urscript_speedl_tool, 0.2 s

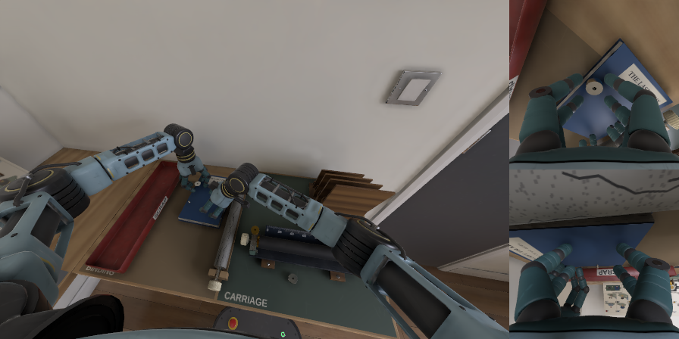R -154 540 336, -57 81 16, -26 0 -96, 59, tips 19 -38 131, 19 38 131, -19 38 131, -19 -38 131. L -225 548 427, 5 100 -7, 87 0 50, 28, tips 19 21 131, 19 -23 131, -19 -24 131, -19 24 131. Base. Camera 586, 0 74 68, 100 0 0

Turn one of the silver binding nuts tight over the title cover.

speedl(in_tool([0.000, 0.000, 0.000, 0.00, 0.00, 0.00]), a=5) # right
rq_move(128) # right
set_thumb([0.000, 0.000, 0.000]) # right
set_index([0.000, 0.000, 0.000]) # right
set_middle([0.000, 0.000, 0.000]) # right
set_ring([0.000, 0.000, 0.000]) # right
speedl(in_tool([0.000, 0.000, 0.000, 0.00, 0.00, 0.00]), a=5) # left
rq_move(185) # left
set_thumb([0.000, 0.000, 0.000]) # left
set_index([0.000, 0.000, 0.000]) # left
set_middle([0.000, 0.000, 0.000]) # left
set_ring([0.000, 0.000, 0.000]) # left
set_base([0.000, 0.000, 0.00])
